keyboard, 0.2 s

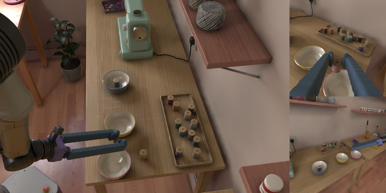R -107 979 611, 66 58 47, 58 -1 -81, 31. Camera 1129, 1 75 66, 100 -1 0

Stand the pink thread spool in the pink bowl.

> a10 f10 s30 x6
